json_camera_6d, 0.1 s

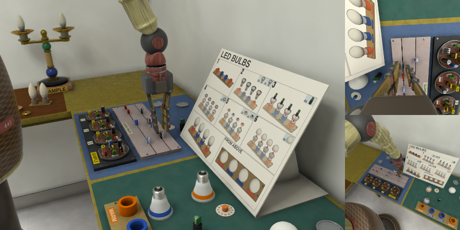R -39 34 1077, 6 92 38, -94 18 -30, 19. Base. Camera 1286, -6 -92 -39
{"arm": {"position": [-0.039, 0.034, 1.077], "rotation": [0.350, 0.343, -0.872, -0.935, 0.183, -0.303], "gripper": 0.019}, "base": [0.000, 0.000, 0.000]}

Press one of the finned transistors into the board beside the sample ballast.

{"arm": {"position": [-0.039, 0.043, 1.081], "rotation": [0.350, 0.343, -0.872, -0.935, 0.183, -0.304], "gripper": 0.019}, "base": [0.000, 0.000, 0.000]}
